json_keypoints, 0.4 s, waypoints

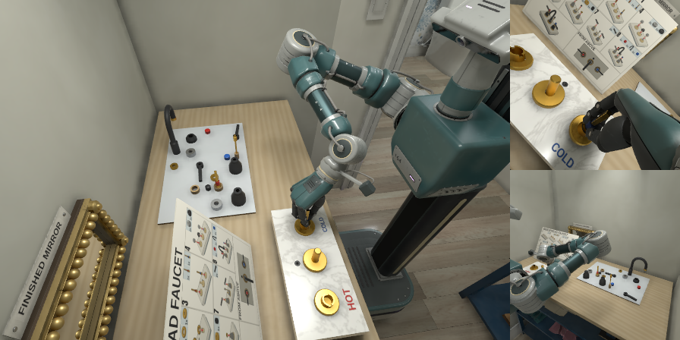R 391 84 92, -3 5 -100, 96 28 -2, 0, tips 16 39 124, 30 56 127, 6 45 121, -10 43 56, -22 41 51. Base. Camera 566 456 717, -7 -67 -74, -99 12 -2
{"arm": {"points": [394.9, 77.8, 211.3, 381.4, 80.7, 91.7, 400.6, 86.3, 91.3], "thumb": [15.5, 38.6, 123.7], "index": [29.5, 55.5, 126.7], "middle": [6.3, 45.2, 120.9], "ring": [-9.9, 43.0, 56.0], "little": [-22.1, 41.4, 51.3]}, "base": [0.0, 0.0, 0.000]}

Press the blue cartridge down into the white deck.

{"arm": {"points": [393.1, 80.8, 238.6, 380.1, 80.4, 118.7, 403.2, 86.0, 118.5], "thumb": [15.8, 33.8, 123.8], "index": [30.6, 60.0, 125.4], "middle": [7.4, 51.8, 121.2], "ring": [-9.9, 43.2, 55.7], "little": [-21.9, 40.9, 51.8]}, "base": [0.0, 0.1, 0.000]}
